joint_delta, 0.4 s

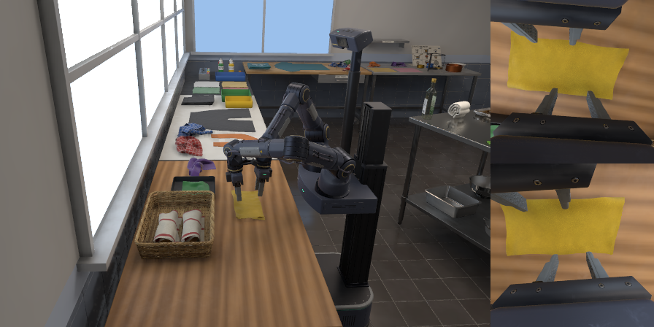R joints -57 58 -15 86 -7 48 46, 407 144 59, 11 0 -99, 9 -100 1, 54. L joints 28 54 54 87 -59 81 -135, 506 191 63, -11 0 -99, -6 100 1, 57. Torso joints 489. Base. Camera 616 1813 905, -8 -92 -39, -100 8 2

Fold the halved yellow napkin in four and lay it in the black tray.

R475527488462517514563500 L469517498487502513483500
